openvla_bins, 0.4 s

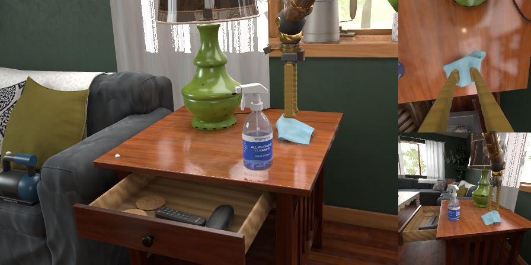R 337 -82 1570, 8 93 36, 38 -36 85, 37. Camera 1188, -7 -94 -33

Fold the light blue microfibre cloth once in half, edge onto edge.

113 168 95 143 129 123 69
